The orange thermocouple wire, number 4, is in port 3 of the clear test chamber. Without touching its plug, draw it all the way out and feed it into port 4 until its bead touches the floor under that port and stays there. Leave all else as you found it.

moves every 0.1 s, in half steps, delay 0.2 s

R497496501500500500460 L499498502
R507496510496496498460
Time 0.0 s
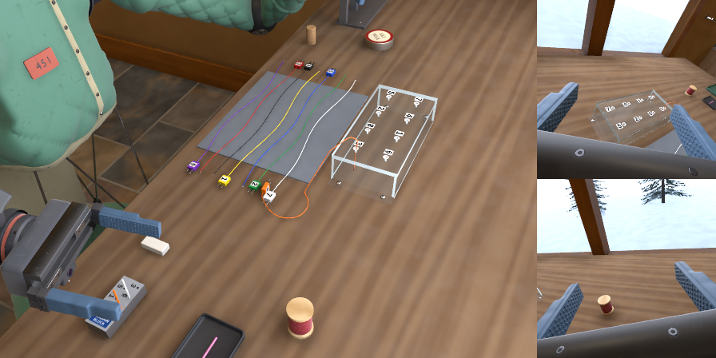C543 R462618340597513480481492402110e298664325 L555620500536522409409488461110e483691629

R518498517490492498460
R537498530485486495460
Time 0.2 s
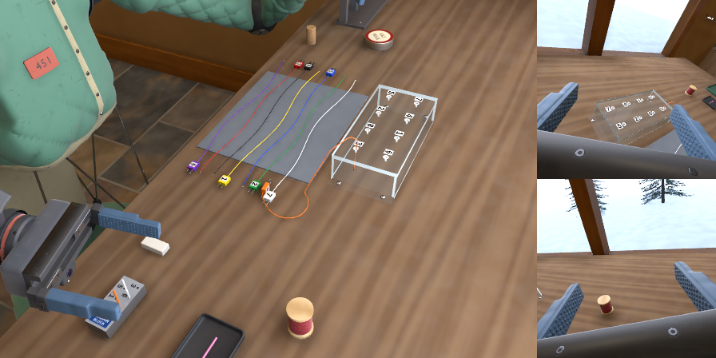C543 R463618340597513481482492402087e298663324 L555620500536522409409488461110e483691629

R549498538480480495460
R550498540480478495500
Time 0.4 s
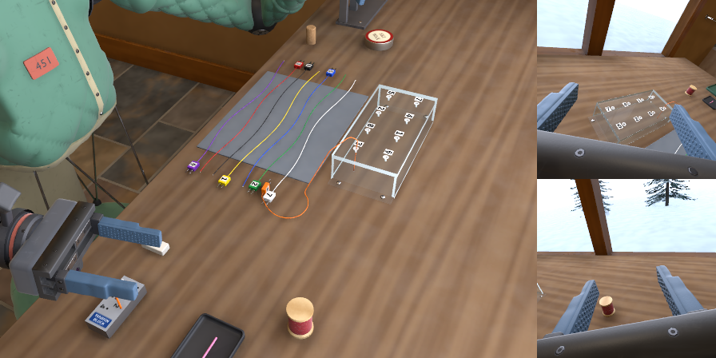C543 R467618343598511485486487402056e299659323 L555620500536522409409488461110e483691629

R538498533484482497500e522430475
R528498526486486496500e524448482
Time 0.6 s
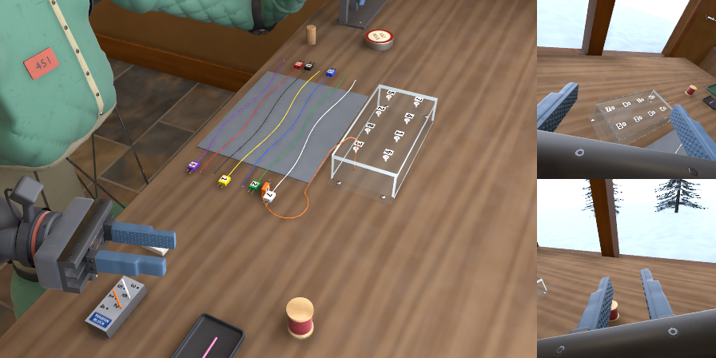C543 R472618347599508492494480402030e302651319 L555620500536522409409488461110e483691629

R525498522488488497500e526464486
R526500525487488499500e533478486
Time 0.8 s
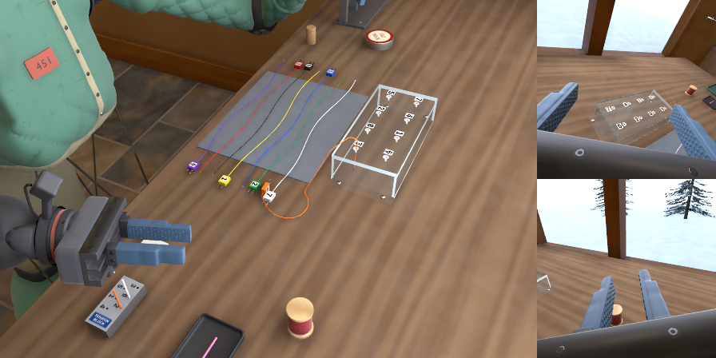C543 R476618350600507497498475403030e304646318 L555620500536522409409488461110e483691629

R529500529486488498500e541500488
R533500533486486498500e549522489
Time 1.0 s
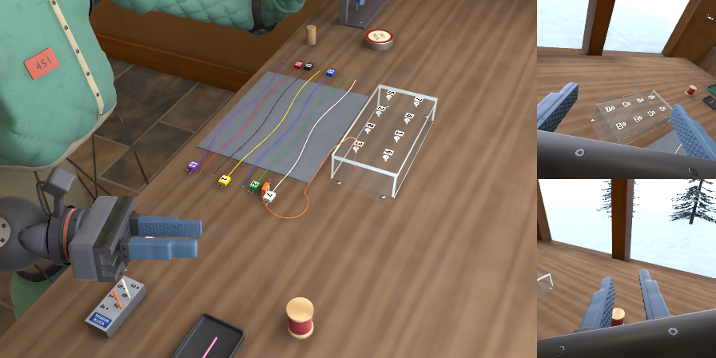C543 R479619352600506500502471404030e306643316 L555620500536522409409488461110e483690629

R535500534486486498500
R538502537485484500500
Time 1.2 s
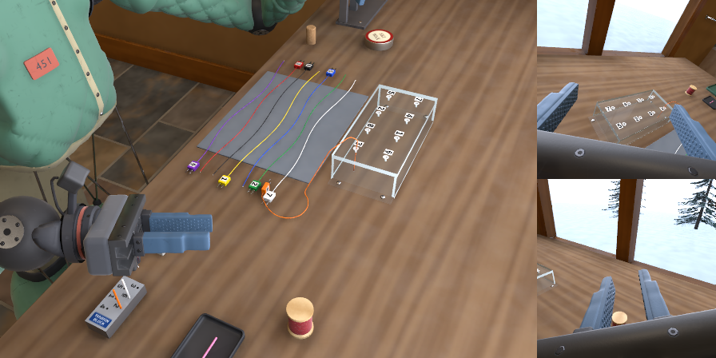C543 R483619355600505505506466406030e311644315 L555620500536522409409488461110e483691629

R542504543484484501500
R546504548482484501500
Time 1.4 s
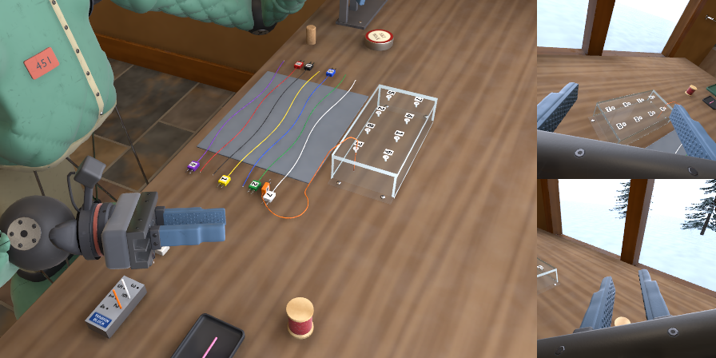C543 R487620358599506510511461409030e316646314 L555620500536522409409488461110e483690629

R545506547484486501500e572512491
R536504541488488501500e560482490
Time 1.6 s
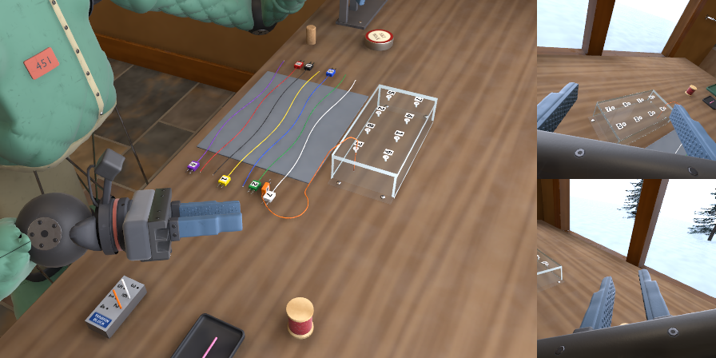C543 R492620363599507515516455412030e323648313 L555620500536522409409488461110e483690629

R529502533490490502500e541468488
R524504529492492503500e540460490
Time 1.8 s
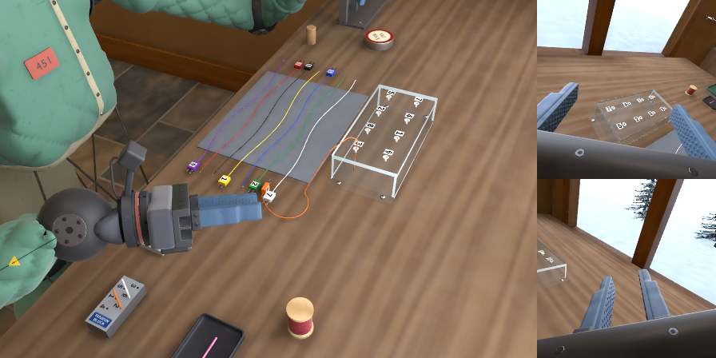C543 R496621367598508519520451415030e328647312 L555620500536522409409488461110e483691629

R523504531492492503500e542458491
R525504531492492503500e544458491
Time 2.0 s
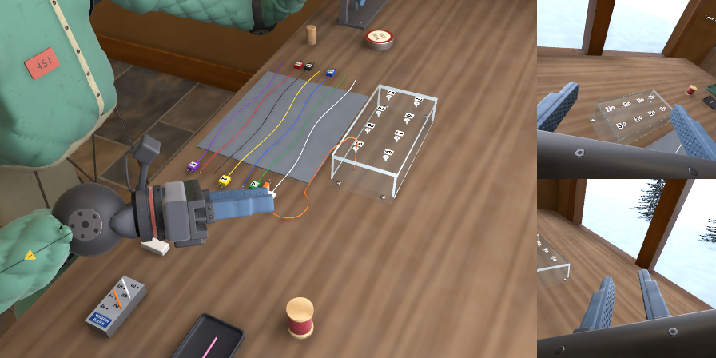C543 R499622370597510522523449417030e332643311 L555620500536522409409488461110e483690629

R530506536491492505500e550460492
R533508539492494507500e558458494
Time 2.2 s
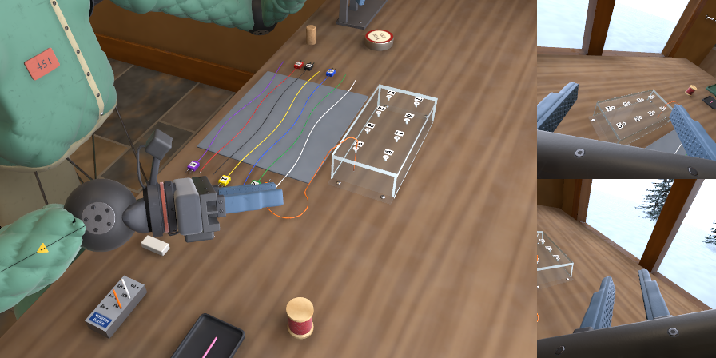C543 R502623374596511524526447420030e335638310 L555620500536522409409488461110e483691629

R533508544492494507500e562458495
R534508546492492507500e564458499
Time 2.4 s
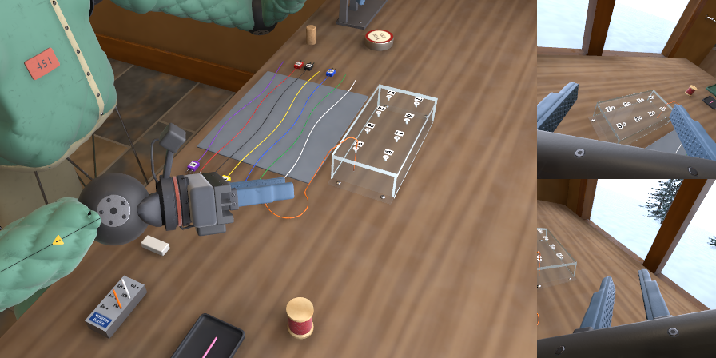C543 R506624377596514526529445422030e340634309 L555620500536522409409488461110e483691629

R542516561492492512500e583458501 Le500502496
R554522580494492517500e608454505 Le505504494
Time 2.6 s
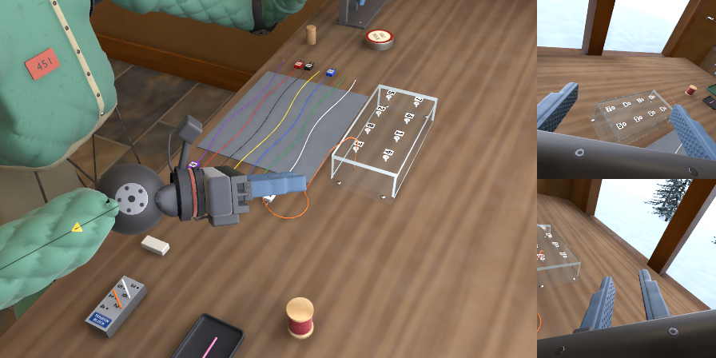C543 R509625382594517528533444424030e346629309 L555620500536522409409488461110e483690629

R559530593498494523500e621444509 Le507508494
R556526594501496527500e621422518
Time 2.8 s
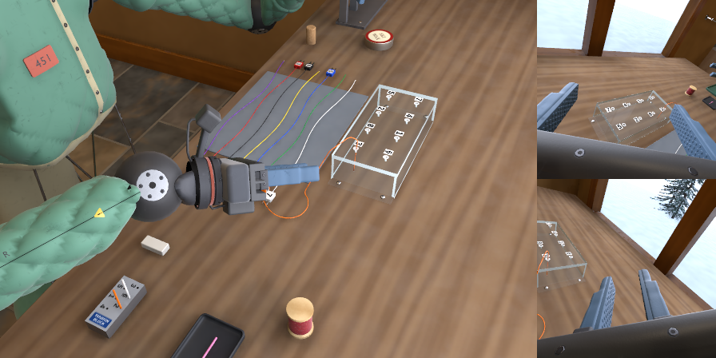C543 R515628390592523530538444426030e356625309 L555620500536522409409488461110e483691629

R545530593506498529500e614418524 L497496503
R537530592513502530500e608436528
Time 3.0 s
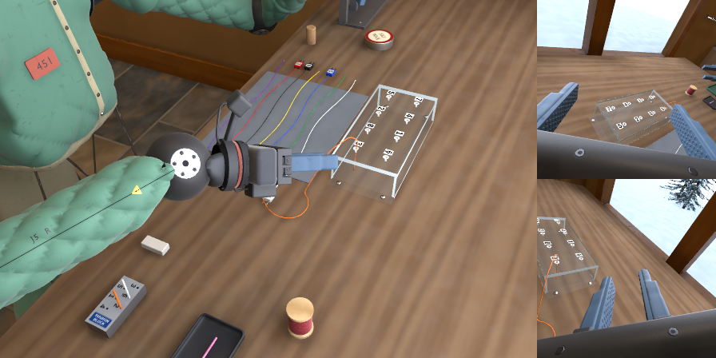C543 R521631400589532532545448427030e368617311 L555620500536522409409488461110e483690629

R529530586519504531500
R524528577522506530500
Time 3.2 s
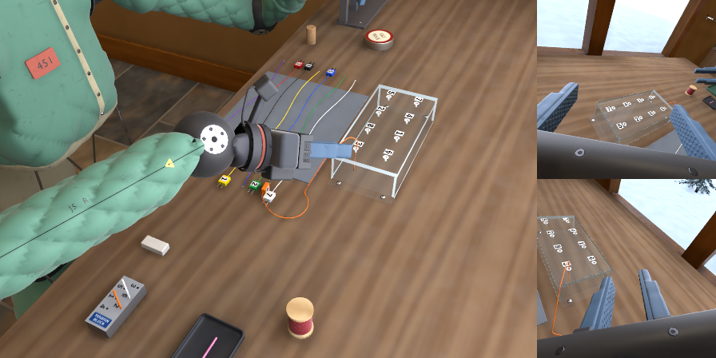C543 R526634409586540533549457425030e379610314 L555620501536522409409488461110e483690629

R518526572522506530500
R511524567522506528500 L496496498
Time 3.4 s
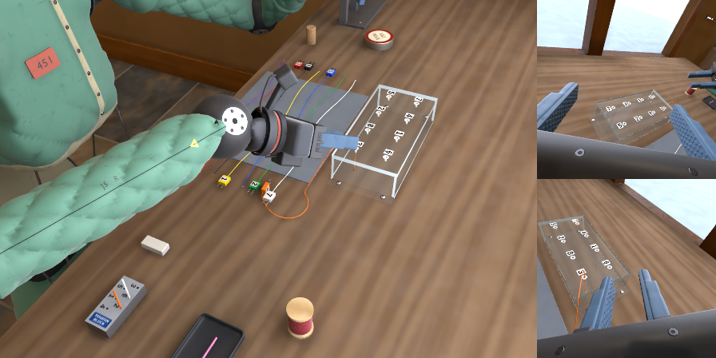C543 R529638418581546535552468421030e388608316 L555620501536522409409488461110e483690629

R507520561524506524500
R506520553523508522500
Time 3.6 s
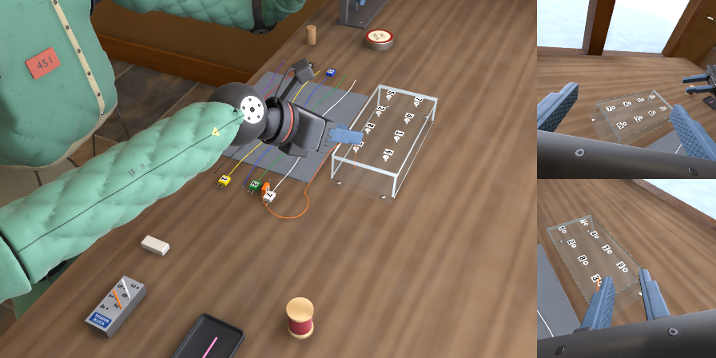C543 R530640425577551537553480418030e395607319 L555620501536522409409488461110e483690629

R503514541518506517500
R502508529512504512500
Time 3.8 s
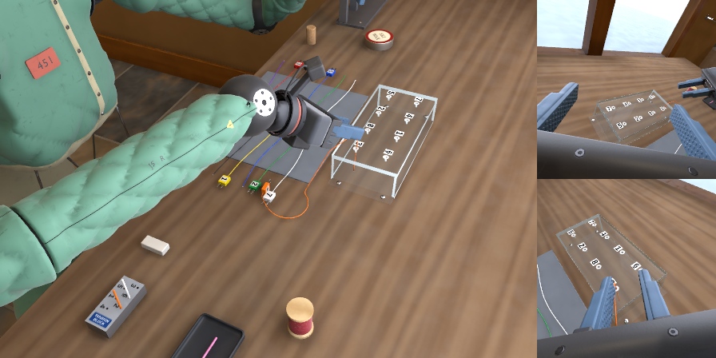C543 R531643431574554540552492415030e400609321 L555620501536522409409488461110e483690630

R499502513506502505500
hold
